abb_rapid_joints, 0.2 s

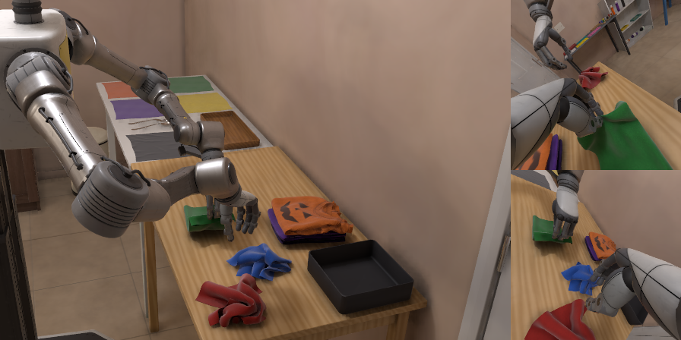R joints 32 75 -63 128 43 -38 28, 509 -264 954, 0 0 -100, 71 71 0, 34, tips 14 25 134, 25 75 136, 6 76 135, -11 76 132. L joints 45 36 -73 109 62 -44 -15, 489 -31 874, 0 -9 -100, 0 100 -9, 0, tips 18 -47 132, 25 -61 135, 6 -60 134, -11 -57 132. Torso joints 849. Base. Camera 229 -1492 1747, 23 87 -44, 97 -24 4
T_ROB_R: MoveAbsJ [31.5,75.1,-62.7,128.3,43.0,-38.1,27.9], vmax, fine, tool0;
T_ROB_R: g_MoveTo 33.9;
T_ROB_R: Set_thumb [14.5,25.4,133.8];
T_ROB_R: Set_index [24.6,75.2,135.5];
T_ROB_R: Set_middle [6.4,75.7,135.4];
T_ROB_R: Set_ring [-11.3,76.1,131.6];
T_ROB_L: MoveAbsJ [45.1,35.7,-73.1,109.3,61.8,-43.9,-14.5], vmax, fine, tool0;
T_ROB_L: g_MoveTo 0.0;
T_ROB_L: Set_thumb [18.1,-46.9,131.8];
T_ROB_L: Set_index [24.6,-61.4,134.9];
T_ROB_L: Set_middle [6.2,-60.1,134.0];
T_ROB_L: Set_ring [-11.3,-57.2,131.6];
Set_torso [849.1];
Set_base [0.0,0.0,0.0];

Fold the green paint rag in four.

T_ROB_R: g_MoveTo 33.5;
T_ROB_R: Set_thumb [14.3,25.2,133.8];
T_ROB_R: Set_middle [6.4,75.4,135.4];
T_ROB_L: MoveAbsJ [44.8,38.4,-72.3,111.2,64.0,-42.7,-16.2], vmax, fine, tool0;
T_ROB_L: g_MoveTo 0.1;
T_ROB_L: Set_thumb [18.6,-58.8,126.8];
T_ROB_L: Set_index [22.9,-52.0,131.6];
T_ROB_L: Set_middle [6.2,-57.5,132.6];
T_ROB_L: Set_ring [-11.3,-57.8,131.6];
Set_base [-0.2,0.0,0.0];
